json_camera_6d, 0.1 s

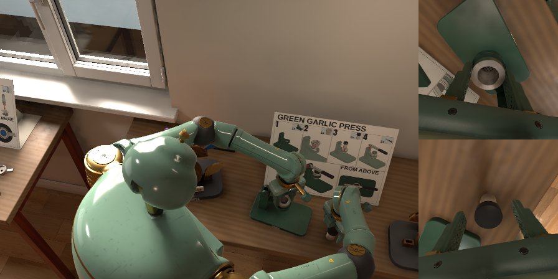R 421 307 1387, 4 62 79, 37 72 -59, 70. L 257 208 1408, 4 62 78, -93 32 -20, 46. Base. Camera 1350, -3 -62 -79
{"right": {"position": [0.421, 0.307, 1.387], "rotation": [0.928, -0.316, 0.199, 0.371, 0.720, -0.586], "gripper": 0.070}, "left": {"position": [0.257, 0.208, 1.408], "rotation": [0.375, 0.719, -0.586, -0.926, 0.317, -0.204], "gripper": 0.046}, "base": [0.000, 0.000, 0.000]}

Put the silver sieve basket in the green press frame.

{"right": {"position": [0.421, 0.307, 1.387], "rotation": [0.928, -0.316, 0.199, 0.371, 0.720, -0.586], "gripper": 0.070}, "left": {"position": [0.257, 0.211, 1.411], "rotation": [0.375, 0.718, -0.586, -0.926, 0.318, -0.203], "gripper": 0.037}, "base": [0.000, 0.000, 0.000]}
